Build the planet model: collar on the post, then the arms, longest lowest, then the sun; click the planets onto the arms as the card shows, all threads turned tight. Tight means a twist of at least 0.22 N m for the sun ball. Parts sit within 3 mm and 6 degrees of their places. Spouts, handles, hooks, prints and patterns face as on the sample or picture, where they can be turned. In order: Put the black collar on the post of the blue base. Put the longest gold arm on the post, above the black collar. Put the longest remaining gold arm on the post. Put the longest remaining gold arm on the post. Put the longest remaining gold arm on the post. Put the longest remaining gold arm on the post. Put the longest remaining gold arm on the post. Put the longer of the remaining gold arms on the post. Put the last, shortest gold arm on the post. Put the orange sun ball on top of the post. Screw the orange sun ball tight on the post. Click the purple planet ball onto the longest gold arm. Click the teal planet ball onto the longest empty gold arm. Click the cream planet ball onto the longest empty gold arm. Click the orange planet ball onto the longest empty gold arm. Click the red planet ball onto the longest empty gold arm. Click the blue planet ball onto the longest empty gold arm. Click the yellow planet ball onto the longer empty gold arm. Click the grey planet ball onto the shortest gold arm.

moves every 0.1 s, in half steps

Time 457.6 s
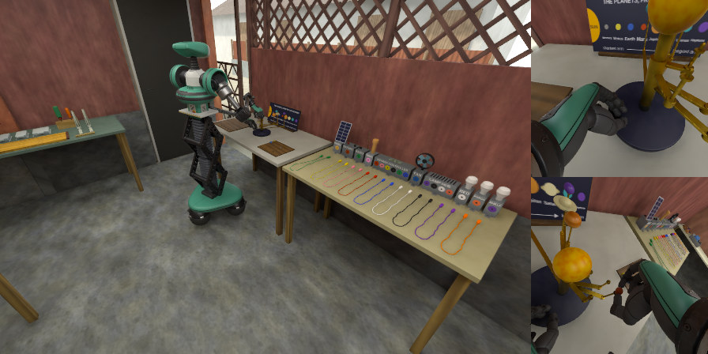C532 R486672777499600500594501466007t518531607i518560609m506544564r490542557l478542552e458638701 L475705803549585480461501408006t515464624i524443625m506442625r490459566l478461560e359643797

R503492503t500504499i500496498m500499509r500498508l501498507
R502492501t500508497i501493497m500499507r500498506l501498505 Lm500489505
R503494500t500502500i500498500m500500508r500498507l501498506
Rt499503500i500496501
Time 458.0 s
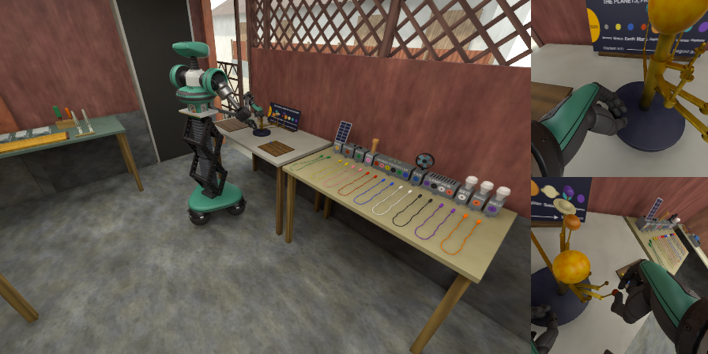C532 R486670777499600500594501466001t518534606i519557607m507543572r490540564l479539558e458638701 L475705803549585480461501408006t515464624i524443625m506442625r490459566l478461560e359643797

hold
Ri501496500l500500501
Rt500503500i500495500
Rt500503501i500496500
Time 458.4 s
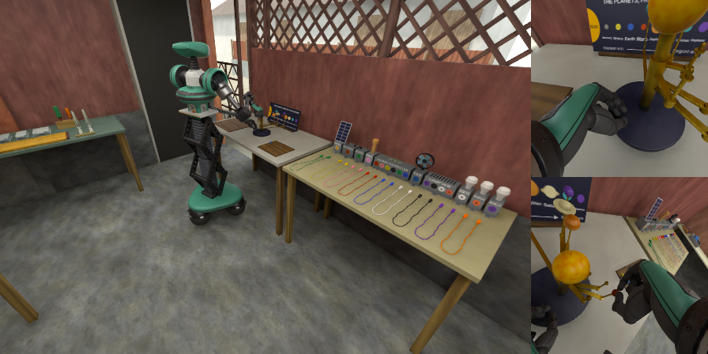C532 R486670777499600500594501466000t517537606i519552608m507544574r490540566l479539560e458638701 L475705803549585480461501408006t515464624i524443625m506442625r490459566l478461560e359643797

Rt500503500
Rt500504500
Rt500505500
Rt500502499i500499499
Rt501502498i501497498m500500499r500501499l500500499
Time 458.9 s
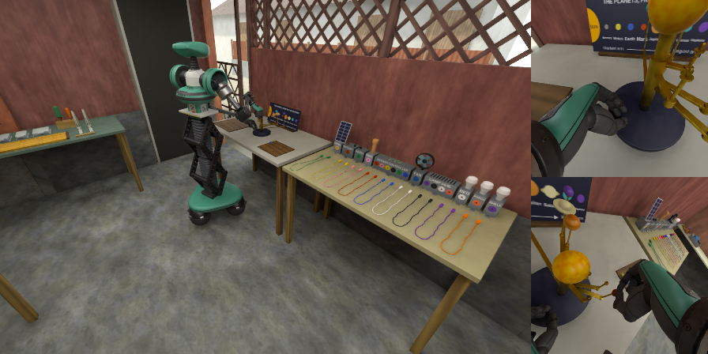C532 R486670777499600500594501466000t517540607i519552608m507544574r490540566l479539559e458638701 L475705803549585480461501408006t515464624i524443625m506442625r490459566l478461560e359643797

Rm500500497r500501498l500500498 Lm500490506
R503502503r500500497l501500497
R503506503m500500497r500500497
R503510503m500500497r500500497l500501498
R502512501r500501498
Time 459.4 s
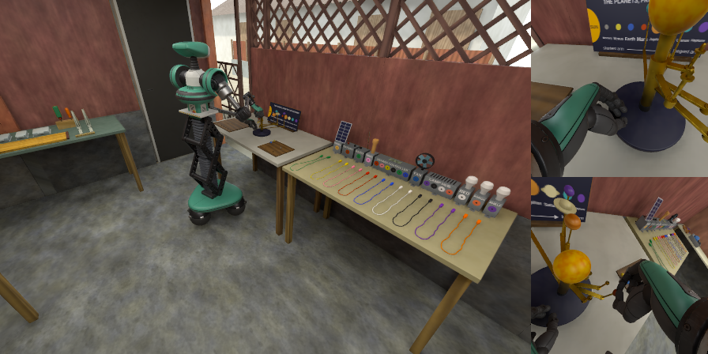C532 R486670777499600500594501466000t518540606i520551608m507544570r490540562l479539557e458638701 L475705803549585480461501408006t515464624i524443625m506443626r490459566l478461560e359643797

R502512501l500501499
R502516501t500505498i500496498
R502518501t501507497i501493496m500500498r500501498l500501498 Lm499489505
R502520501m500500497r500500497
